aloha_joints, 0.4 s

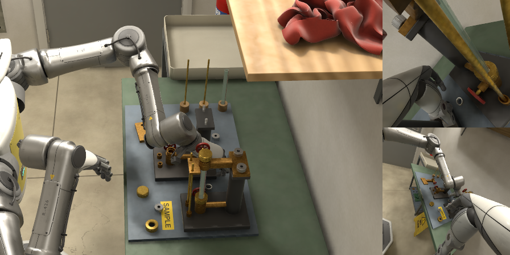R joints 44 89 14 131 -63 93 -153, 313 -260 298, 0 0 -100, 79 61 0, 104, tips 9 -10 133, 25 112 135, 7 113 135, -11 113 131. L joints 98 30 -93 98 59 -72 82, 693 -57 75, 4 17 -98, -97 22 0, 20, tips 16 -26 122, 17 -76 123, 7 -47 80, -11 -43 71. Torso joints 626. Base. Camera 385 -1308 1472, 14 72 -68, 99 -14 5
[1.714, 0.523, -1.616, 1.709, 1.032, -1.255, 1.423, 0.19, 0.016, -0.026, 0.122, 0.017, -0.076, 0.123, 0.007, -0.047, 0.080, -0.011, -0.043, 0.071, 0.768, 1.559, 0.248, 2.293, -1.098, 1.621, -2.666, 1.00, 0.009, -0.010, 0.133, 0.025, 0.112, 0.135, 0.007, 0.113, 0.135, -0.011, 0.113, 0.131, 0.626, 0.000, 0.000, 0.000]

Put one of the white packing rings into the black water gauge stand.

[1.677, 0.508, -1.632, 1.704, 0.980, -1.248, 1.455, 0.19, 0.016, -0.025, 0.122, 0.017, -0.077, 0.123, 0.007, -0.047, 0.080, -0.011, -0.043, 0.071, 0.768, 1.558, 0.249, 2.293, -1.098, 1.621, -2.666, 1.00, 0.009, -0.010, 0.133, 0.025, 0.112, 0.135, 0.007, 0.113, 0.135, -0.011, 0.113, 0.131, 0.626, 0.000, 0.000, 0.000]
